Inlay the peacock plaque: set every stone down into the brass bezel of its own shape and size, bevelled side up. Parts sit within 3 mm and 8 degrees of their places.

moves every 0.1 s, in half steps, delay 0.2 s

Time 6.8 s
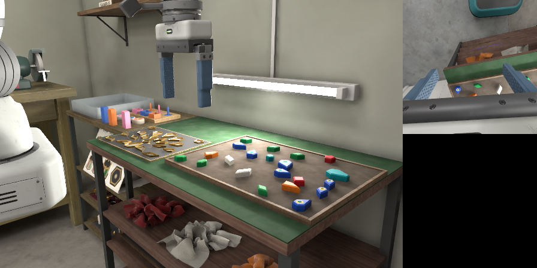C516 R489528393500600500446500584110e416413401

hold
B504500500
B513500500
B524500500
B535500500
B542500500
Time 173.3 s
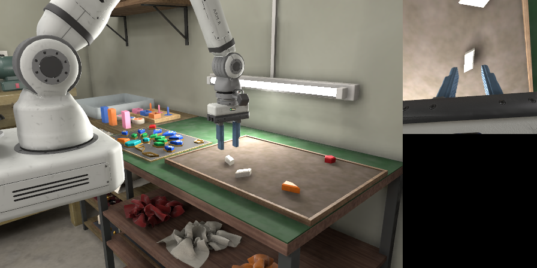C516 R518577476499600501411500455039e479437453

R565498397500486500500
R565500397499486498500
R563500395499486498500
R561504402499488498500
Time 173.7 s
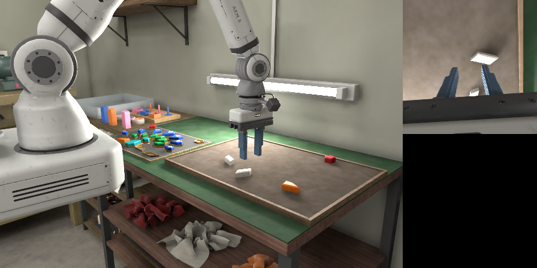C516 R531577455499600501415500447039e486438441

R553506415498488501500
R540512438498488501500
R524516461499490498500
R511514480499494498500
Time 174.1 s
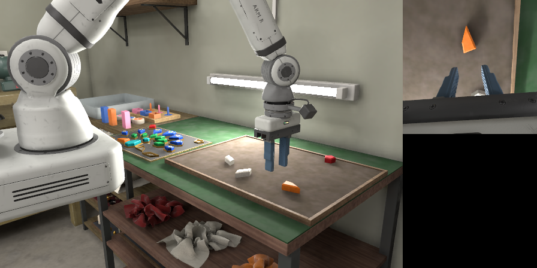C516 R542578436499600501420500440039e492441429

R503508493
R502502499
hold
hold
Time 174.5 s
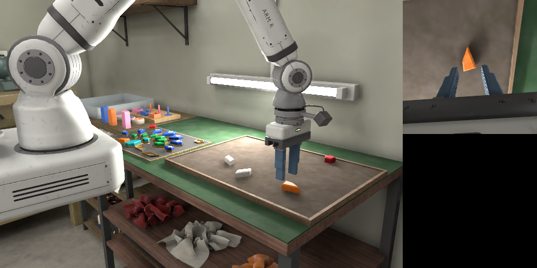C516 R546580430499600500423500436039e495444426

R500514500
R500528500
R500532500
R501524502
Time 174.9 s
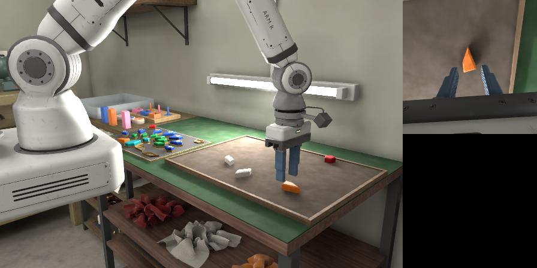C516 R546582430500600500423500436039e496445426

R498512501
hold
hold
R500500500500500500475
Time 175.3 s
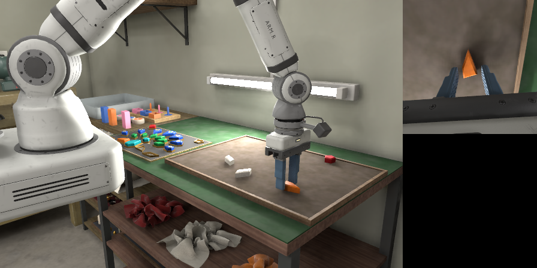C516 R546586431500600500423500436039e499448427

hold
hold
hold
hold
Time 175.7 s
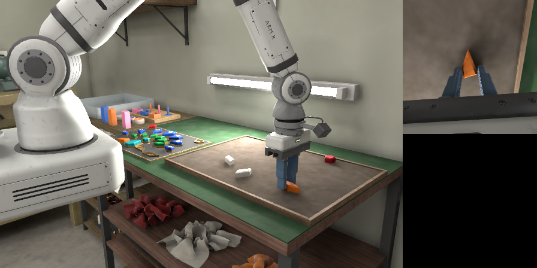C516 R546586431500600500423500436024e499448427

hold
R500498500
R500486500
R497472502
R480460516500502500500
R461458535500504500500
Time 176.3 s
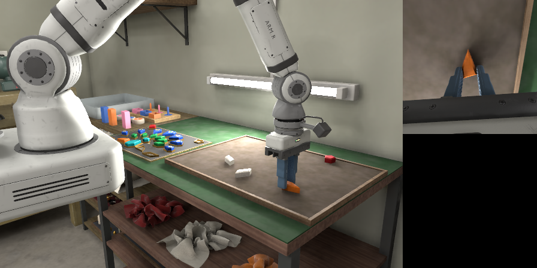C516 R546586431499600500423500436023e498447427

R438466558500506500500
R421478572500508500500
R411490579500508500500
R409496580501508502500
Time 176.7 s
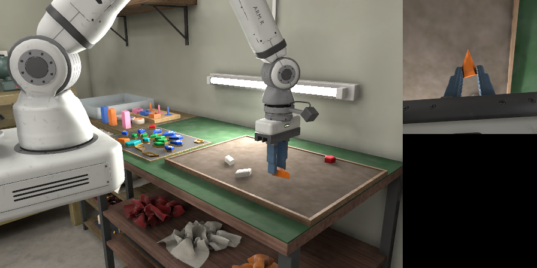C516 R539578437500600500421500438023e491440430

R409500580501508502500
R411500582501510502500
R411500582500510500500
R411498582500508500500
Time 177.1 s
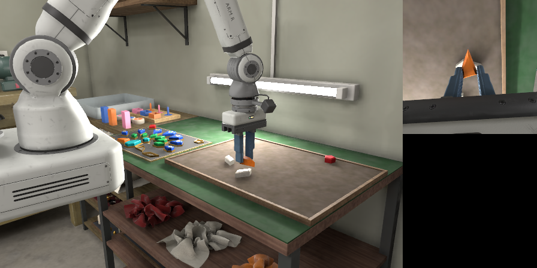C516 R521577452500600500418500443023e483435440

R409500580501508502500
R409500580501508502500
R411500582503508501500
R409500583503508501500
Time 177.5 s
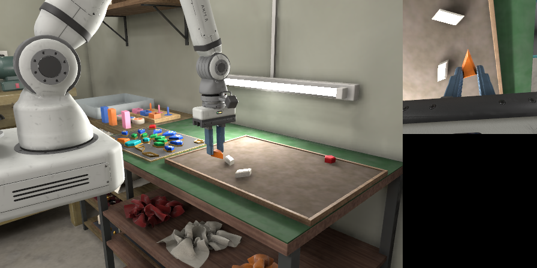C516 R503577469500600499415500448023e474432451

R409500583501508502500
R409500580500508500500
R411500582500508500500
R409500583501510502500
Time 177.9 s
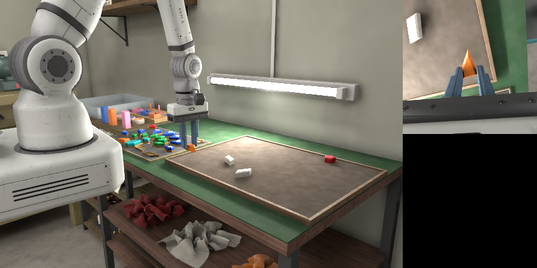C516 R485577484500600500412500453023e463431463

R409500583501510502500
R408500581501508502500
R409500583501508502500
R412504580501508502500
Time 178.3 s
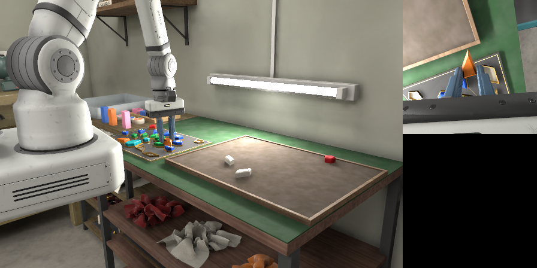C516 R468577500500600499409500459023e451431473

R421510572501508502500
R433516558501508502500
R457520540501508502500
R479522522
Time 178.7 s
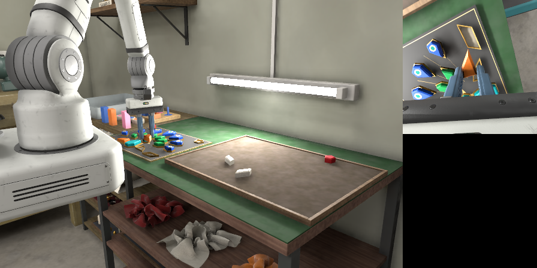C516 R450578516500600500407500464023e439434481

R494516509500502500500
hold
R500500500
hold
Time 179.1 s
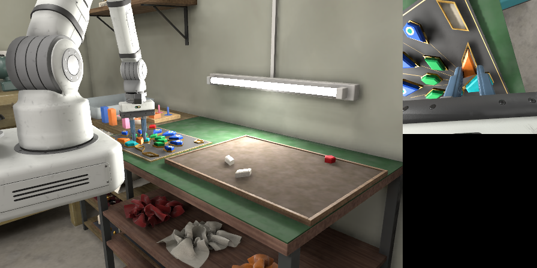C516 R445582521500600500406500467023e436437486

hold
R500510500
R500518500
R500522500
R500520500
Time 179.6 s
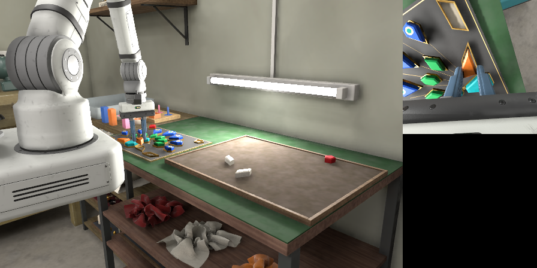C516 R445582521500600500406500467023e436438487

R500518500
R500516500
hold
hold
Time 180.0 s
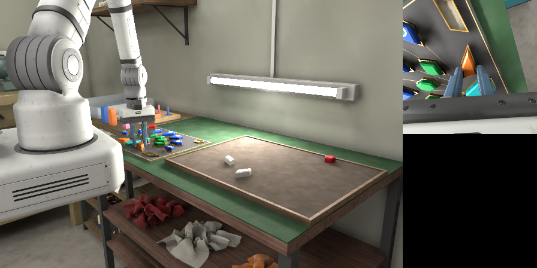C516 R445587521500600500406500467023e437441490

R500502500500500500510
R500502500500500500509
hold
hold
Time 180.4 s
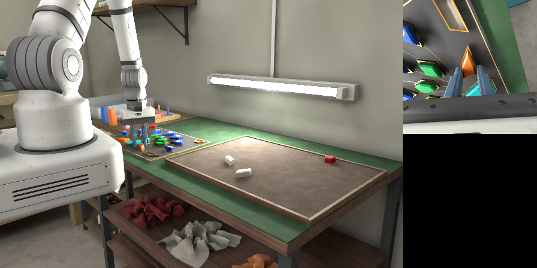C516 R445588521500600500406500467023e437442490

R500498500
R500486500
R503474498
R516458489
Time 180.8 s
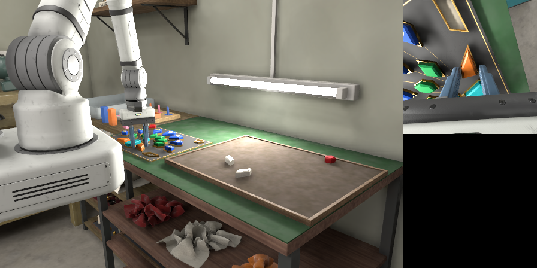C516 R445588521500600500406500467032e437442491

R537452477
R566456462500502500500
R586470448
R597484440
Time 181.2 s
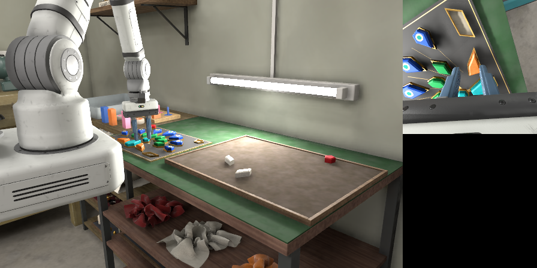C516 R449580518500600500406500467032e438436485

R600494440500502500500
R601500439
R601500439
R601500439499502498500
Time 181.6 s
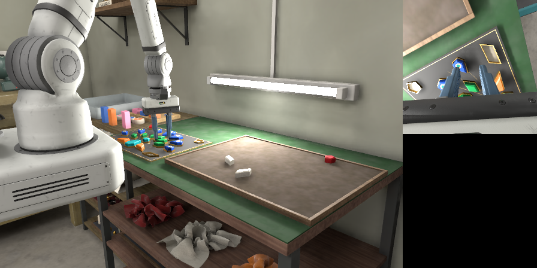C516 R468577507499600500405500469032e449433476

R601500439
R601500439499502498500
R601500439
R601500439500502500500
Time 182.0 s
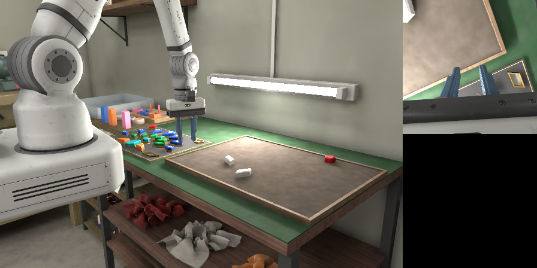C516 R488577495499600500405500470032e462433468

R597502440
R587506447499502498500
R571510455
R548516471499502498500
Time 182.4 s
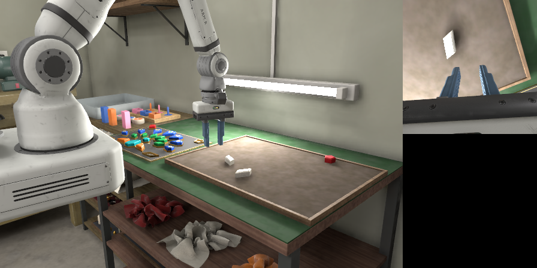C516 R508577483499600501404499471032e473435459

R529518485
R511512495
R503504498
hold
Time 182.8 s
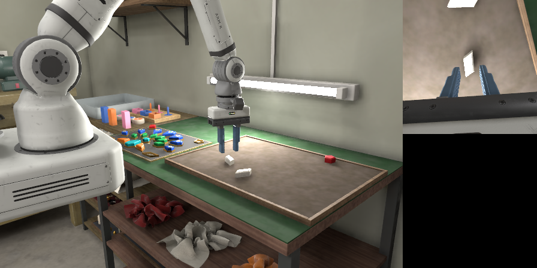C516 R517580478499600500404499472032e480439456

hold
hold
R500514500
R500528500
R500534500
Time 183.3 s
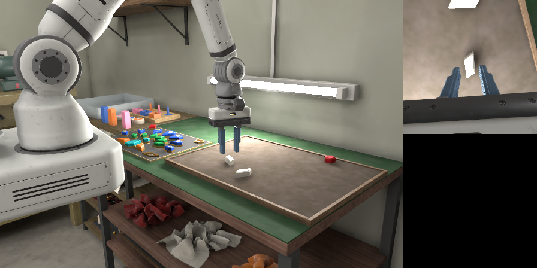C516 R517580478500600500404500472032e480439456

R500524500
R500514500
R500504500
hold
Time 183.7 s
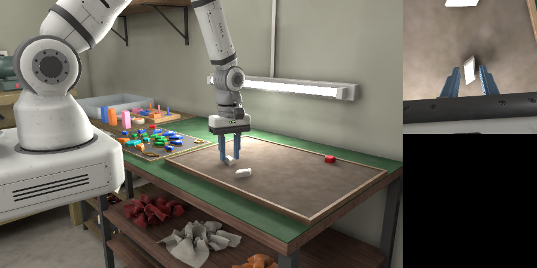C516 R517586478500600500404500472032e484443458

R498498501500500500476
hold
R500500500
hold
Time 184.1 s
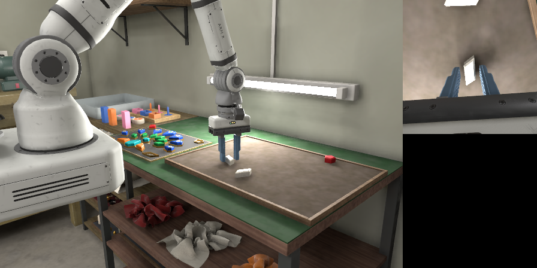C516 R517586478500600500404500472032e484443458

hold
hold
R500498500
R500486500
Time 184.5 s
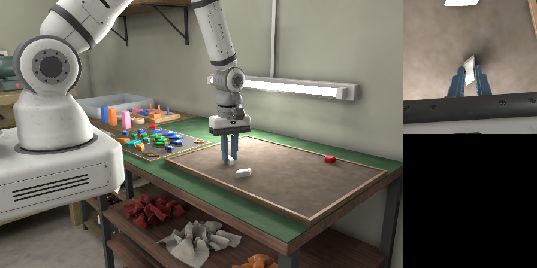C516 R517586478500600500404500472017e484443458

R497474502
R480462514500498500500
R461458527500494500500
R434464546500492500500
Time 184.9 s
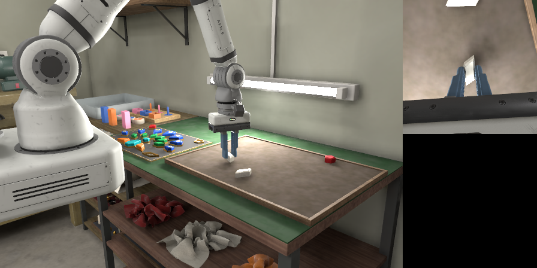C516 R516583478500600500404500472017e483441457

R416476558500490500500
R407488567500490500500
R406496568501490502500
R405500566501490502500
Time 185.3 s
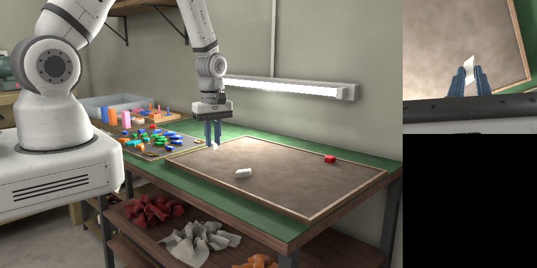C516 R503577487500600500406500466017e473435461

R405500566501488502500
R406498568500488500500
R406500568500490500500
R405500566501490502500
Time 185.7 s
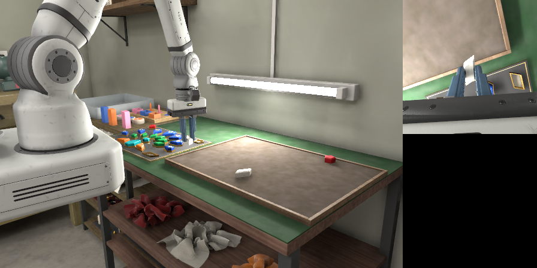C516 R484577501500600500409500459017e462434469

R405500566501490502500
R405498566501490502500
R406500568501490502500
R406500568501490502500
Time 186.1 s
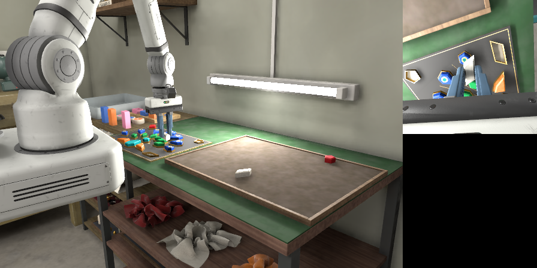C516 R466577514500600500412500453017e450434477

R405500566500488500500
R405498566500488500500
R406500568501490502500
R407500567501490502500
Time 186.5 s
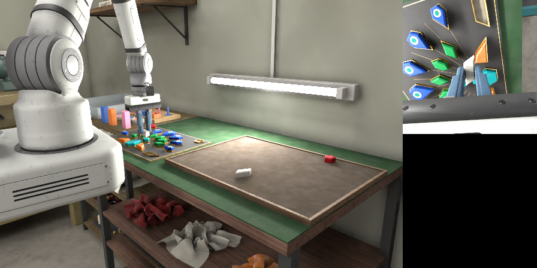C516 R447577527501600500416500446017e438436484

R406500565501490502500
R406500565500490500500
R408504564500490500500
R419512559501488502500
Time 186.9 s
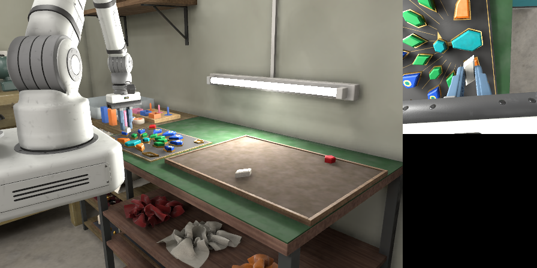C516 R428577540500600500420500441017e426439490

R433518547501490502500
R457522530501492502500
R477522516500494500500
R492514506
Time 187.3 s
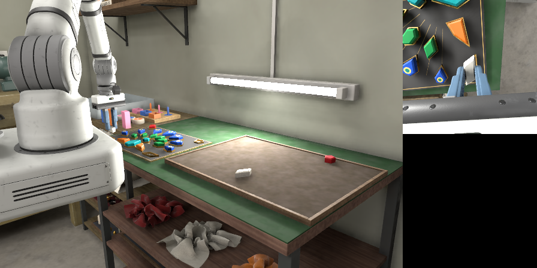C516 R413580551500600500424500435017e417446496

hold
hold
R502500499
hold
hold
